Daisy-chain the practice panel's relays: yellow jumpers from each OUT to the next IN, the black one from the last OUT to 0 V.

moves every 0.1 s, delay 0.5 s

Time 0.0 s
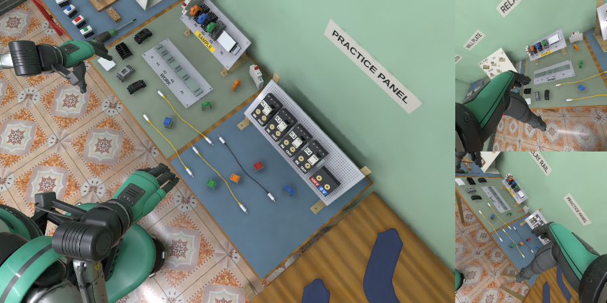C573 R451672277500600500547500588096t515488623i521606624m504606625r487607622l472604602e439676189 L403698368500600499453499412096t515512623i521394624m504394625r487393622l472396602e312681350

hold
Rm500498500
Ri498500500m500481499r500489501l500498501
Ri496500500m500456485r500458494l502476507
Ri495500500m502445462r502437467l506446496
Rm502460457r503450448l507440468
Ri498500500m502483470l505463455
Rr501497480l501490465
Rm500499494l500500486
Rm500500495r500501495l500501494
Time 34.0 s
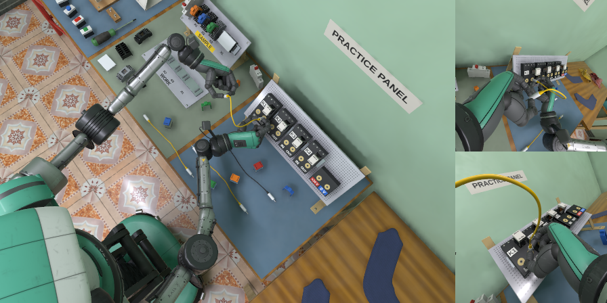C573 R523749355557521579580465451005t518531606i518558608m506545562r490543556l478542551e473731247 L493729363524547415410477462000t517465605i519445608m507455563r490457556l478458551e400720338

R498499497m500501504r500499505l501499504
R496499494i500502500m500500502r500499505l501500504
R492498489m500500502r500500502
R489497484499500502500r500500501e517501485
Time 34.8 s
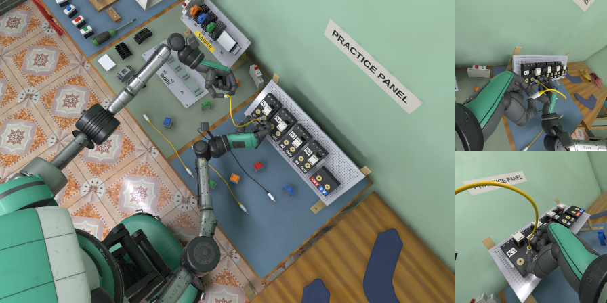C573 R520748352557521579580465451011t518528606i518566608m506543574r490540566l479539559e476732244 L493729363524547415410477462000t517465605i519445609m507455563r490457556l478458551e400720338

R490502477495496517500 L498503496500499500500
R490502477495497518500e515501477 L495507490499497500500
R490501479496497518500e512499481 L490514481498494500500
R489499483496497517500 L486519474497491500500
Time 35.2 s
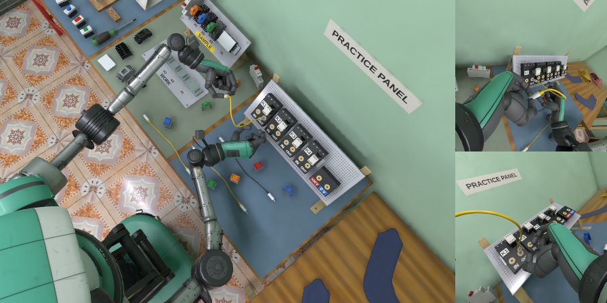C573 R515748343552531579585475454011t518528606i518566608m506543574r490540566l479539559e485734235 L493729363524547415410477462000t517465605i519445609m507455563r490457556l478458551e400720338

R487496489495496517500 L487521470497491500500
R485494495495496517500 L492519469497491500500
R485493498495497517500 L502516471498492500500
R484493500495497518500 L510513474498494500500e491516492
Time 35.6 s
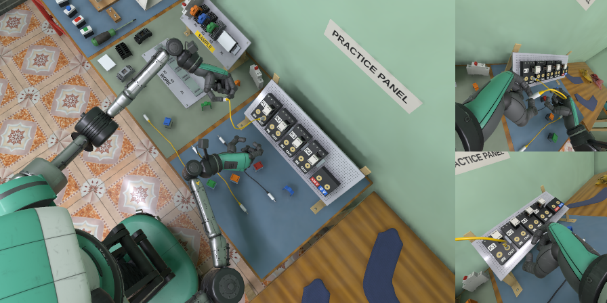C573 R510749333537548579591495460011t518528606i518566608m506543574r490540566l479539559e491735225 L491732359528546416412476458000t517465605i519445609m507455563r490457556l478458551e394731338

R484492500495496518500 L515510476498495500500e498510493
R485492500496496517500 L515508479498495500500t501495498i501507495
R485492500496497516500e499494507 L512506484498496500500
R485493500496497515500 L507504490
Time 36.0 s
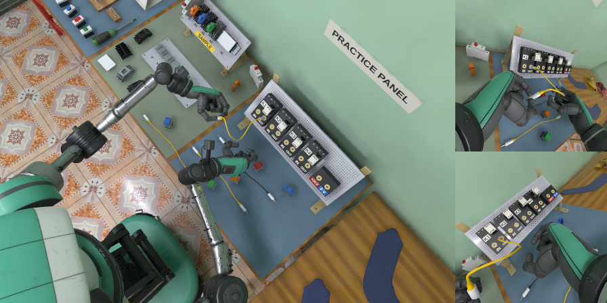C573 R503747330519561577592516464011t518528606i518566608m506543574r490540566l479539559e492735223 L488740346540543419419474447000t517465605i519445609m507455563r490457556l478458551e381747334

R489494501497497512500 L503502495500499500500
R494497500498498508500 L501500499
R497498500
hold
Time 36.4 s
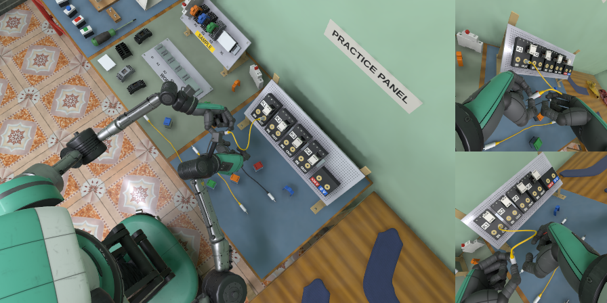C573 R496744330499568573587537467011t518528606i518566608m506543574r490540566l479539559e491733226 L495744337545541421423472442000t517465605i519446608m507455563r490457556l478458551e381751331

hold
hold
R501500504
R503499509501501501500
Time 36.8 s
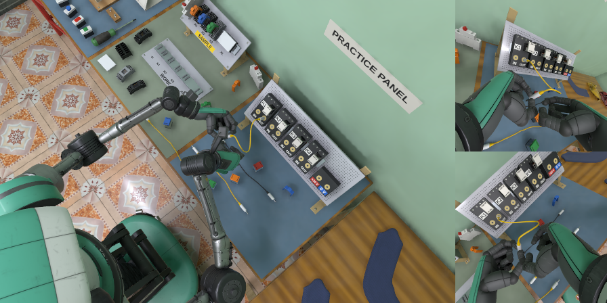C573 R492743330488569571583547469011t518528606i518566608m506543574r490540566l479539559e491732228 L495745336546541421424472441000t517465606i519446608m507455563r490457556l478458551e381751330

R505499512
R505498513501501501500
R504499511
R503499508
R502499504
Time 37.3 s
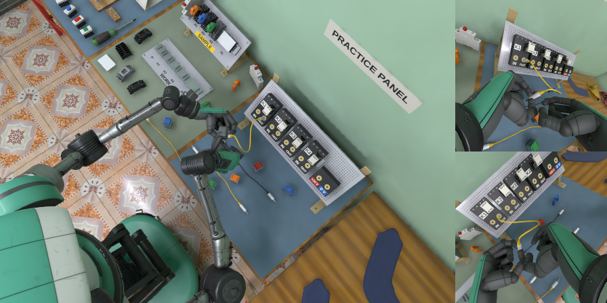C573 R492743331488569571582547469011t518528606i518566608m506543574r490540566l479539559e490732229 L495745336546541421424472441000t517465606i519446608m507455563r490457556l478458551e381751330

hold
hold
hold
Rt500505500i500495500
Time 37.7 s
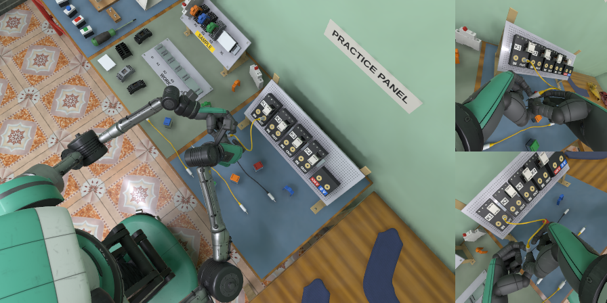C573 R494742336488568572581549468011t518528606i518566608m506543574r490540566l479539559e488730233 L495745336546541421424472441000t517465606i519446608m507455563r490457556l478458551e381751330

hold
Ri501495500
Ri501495500
Rt500501500i501495500
Rt500502500i500495500
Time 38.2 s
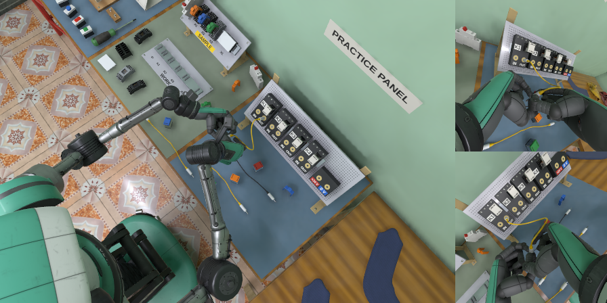C573 R495742337488568572581548468010t518529606i518565608m506543574r490540566l479539559e488730233 L495745336546541421424472441000t517465606i519446608m507455563r490457556l478458551e381751330

Rt500498500i500495500
Rt500499500i500499500
Rt500503499i500497498m500500499r500500499
Rt500505498i501497497m500500497r500500497l500500497
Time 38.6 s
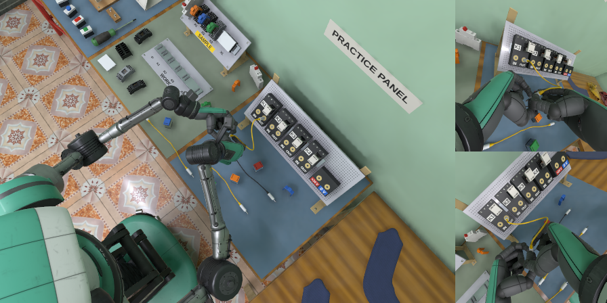C573 R495742337488568572581548468002t518533606i519558608m506543574r490540566l479539559e488730233 L495745336546541421424472441000t517465606i519446608m507455563r490457556l478458551e381751330

Rt500505498
Ri501496498m500500497r500500497
Rm500500497r500500497l501501498
Rm500500497l501501498
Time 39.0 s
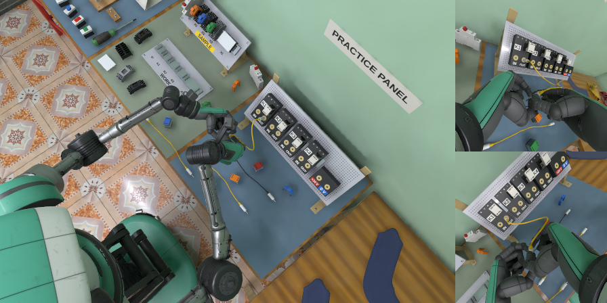C573 R495742337488568572581548468002t518533606i519555608m506543574r490540566l479539559e488730233 L495745336546541421424472441000t517465606i519446608m507455563r490457556l478458551e381751330

Rm500500497r500500497l501501498
Rm500500497l500500498 Lt501497499i501504498
Lt500499500i500501500
Rm500501498r500501498l500501498 Lt500501500i500499500
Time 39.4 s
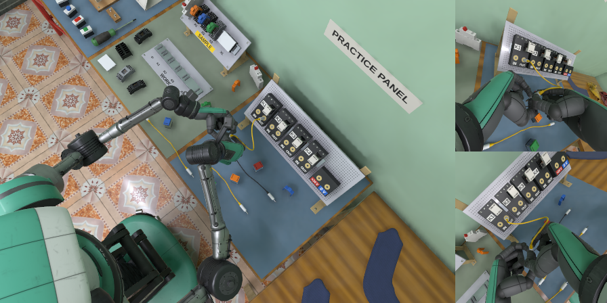C573 R495742337488568572581548468000t518534606i519556608m506543570r490540562l479540556e488730233 L495745336546541421424472441000t518465606i519446608m507455563r490457556l478458551e381751330

Lt500502500i500499500
Lt500503499i500498499
Rt500504499m500500499r500502499 Lt500503499i500497499
Lt500504500i499493499m500501504r500502503l500500502
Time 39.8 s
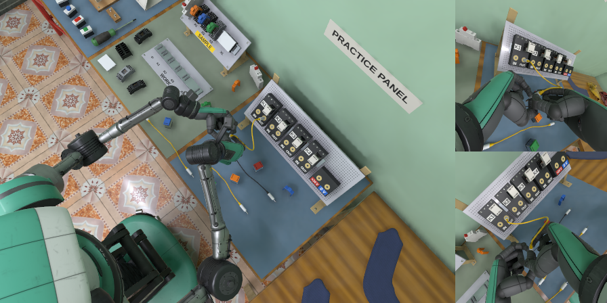C573 R495742337488568572581548468000t518534606i519556608m507544566r490540559l479540553e488730233 L495745336546541421424472441000t518465606i519445608m507455563r490457556l478458551e381751330

Lt500502501m500501506r500501503l500501503
Lt500500501m500500506r500502506l501502506
Lm500500506r500501504
R501499500501500498500 L499499501t500501500i500498500m500501505l500500503
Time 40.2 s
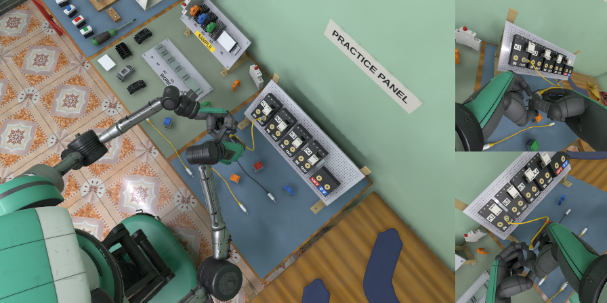C573 R495742337488568572581548468001t517534606i519556608m507544565r490541557l479541552e488730233 L495745336546541421424472441005t518468605i519442608m507455563r490457556l478458551e381751330

R502499500501501496500 L498498504t500502500m500500502r500500502l500500502
R506499499502502492500 L494495508m500500502r500500502
R510498499503503488500 L490492513500501500500r500500502l501501502
R513498499504504484500 L486490517501504500500r500500502
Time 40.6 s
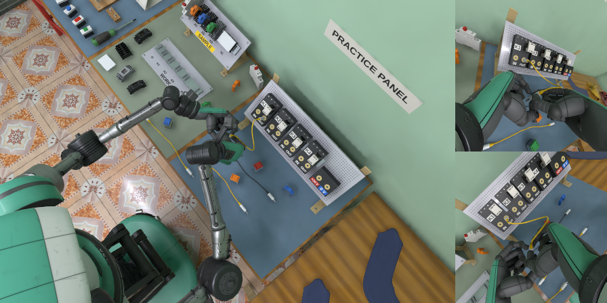C573 R495742337488568572581548468000t517535606i519556608m507544565r490543557l479541552e488730233 L495745336546541421424472441009t518470606i518436607m507456570r490459562l479460556e381751330

R513498498504505483500 L481489520503508500500
R514498498504505482500e505498495 L485486522503511500500r500501501
R514498499505505482500e504497495 L497482524503512500500
R515499499505505482500 L510479525503511499500
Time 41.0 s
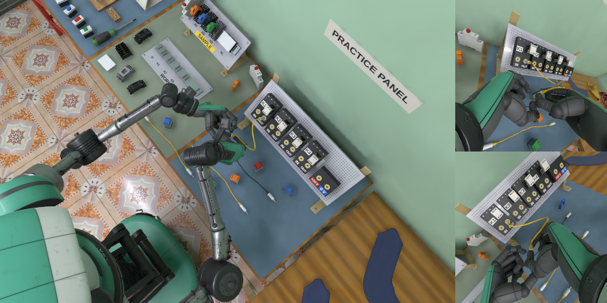C573 R498742337498567574586540467000t517535606i519556608m507544565r490543557l479541552e489730232 L493743340546541421424472442011t518472606i518435607m507456573r490459564l479461559e380750331

R515499498504505483500 L521476525503510499500
R515500498504505483500 L522479521503507500500
R515499499505505482500 L517484515502504501500
R514499499505505482500 L509492508502502501500
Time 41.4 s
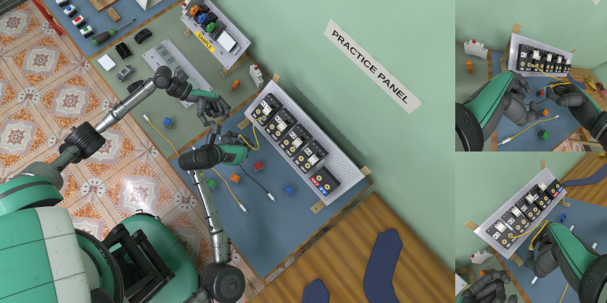C573 R505741337520560578591518463000t517535606i519556608m507544565r490543557l479541552e491730230 L487737349534544417416475452011t518472606i518435607m507456574r490460566l479461559e384742336

R514499500504505482500 L503497503501501500500
R514501504504504483500
R515503509504503485500e494498511
R515506514503503488500e490498516
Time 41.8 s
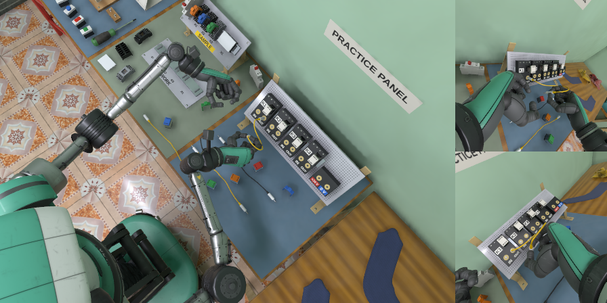C573 R512740336540547579590497456000t517535606i519556608m507544565r490543557l479541552e491731229 L495728358524546415411477462011t518472606i518435607m507456574r490460566l479461559e400724337

R515507518503503489500e485499520
R513507516502503491500
R509504511502502494500
R504503506
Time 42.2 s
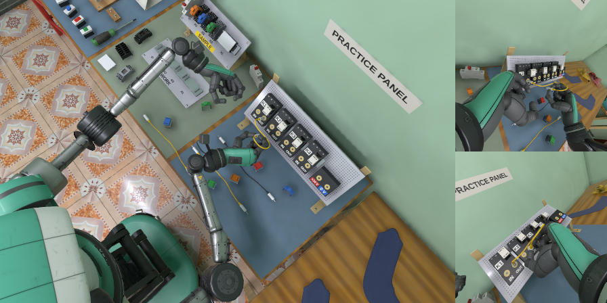C573 R519740338555530578584478450000t517535606i519556608m507544565r490543557l479541552e489731231 L496728359523547415410477463011t518472606i518435607m507456574r490460566l479461559e401721337

hold
R500500500500500500500
hold
hold
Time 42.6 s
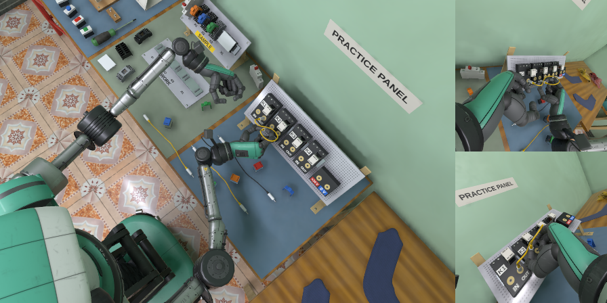C573 R525743345561520577578469446000t517535606i519556608m507544565r490543557l479541552e483731239 L496728359523547415410477462011t518472606i518435607m507456574r490460566l479461559e401721337

R501501500
R502502500501499500500
R502504500
R503505500501499500500
R503505502e496507499
R503504502e495508500
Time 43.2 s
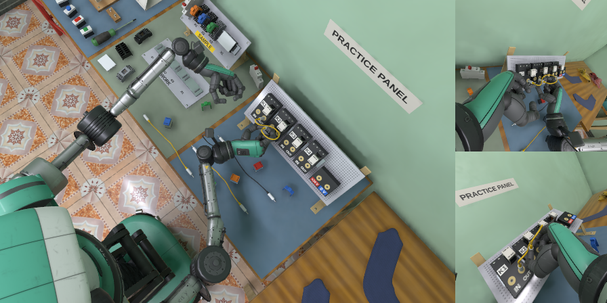C573 R526743345561519577578469446000t517535606i519556608m507544565r490543557l479541552e482731240 L496728359523547415410477462011t518472606i518435607m507456574r490460566l479461559e401721337

R502504502
R502502501
hold
hold
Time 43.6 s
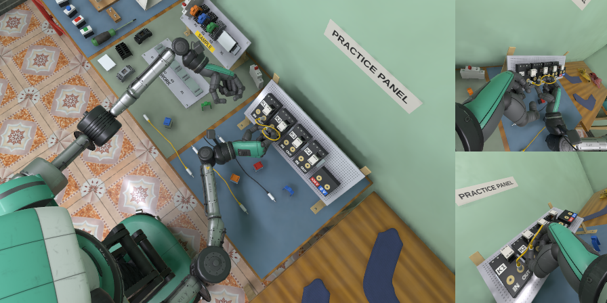C573 R527745345560518578579469446000t517535606i519556608m507544565r490543557l479541552e481733240 L496728359523547415410477462011t518472606i518435607m507456574r490460566l479461559e401721337

hold
Rt502510495i502490494m500500501r499499501l500499501
R501501501t502518490i503483489
Rt503524484i504477483
